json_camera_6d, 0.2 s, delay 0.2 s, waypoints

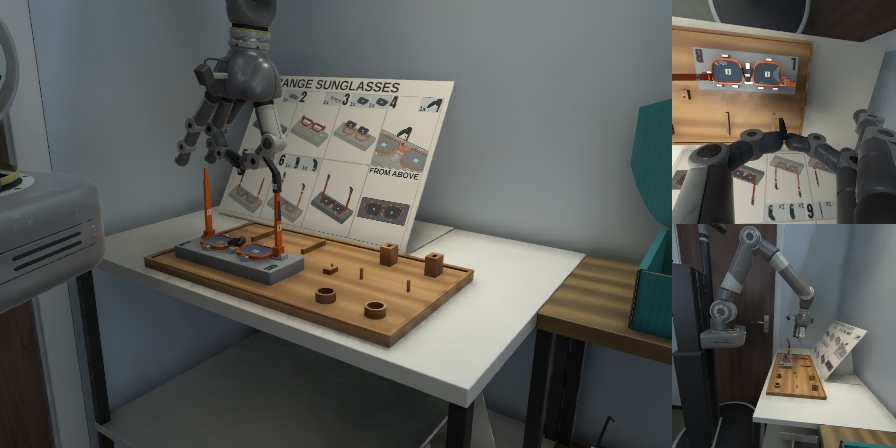R -150 -91 880, -12 95 30, -83 -26 50, 2, tips 0 -13 157, 30 99 175, 0 12 159, -30 95 176. Camera 305, 1 -96 -29
{"arm": {"position": [-0.150, -0.091, 0.880], "rotation": [-0.553, 0.185, -0.813, -0.825, -0.259, 0.502], "gripper": 0.002, "thumb": [0.000, -0.013, 0.157], "index": [0.030, 0.099, 0.175], "middle": [0.000, 0.012, 0.159], "ring": [-0.030, 0.095, 0.176]}}

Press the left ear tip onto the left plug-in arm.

{"arm": {"position": [-0.184, -0.100, 0.837], "rotation": [-0.568, -0.113, -0.815, -0.782, -0.235, 0.577], "gripper": 0.001, "thumb": [0.000, -0.006, 0.153], "index": [0.030, 0.099, 0.175], "middle": [0.000, 0.001, 0.154], "ring": [-0.030, 0.096, 0.176]}}
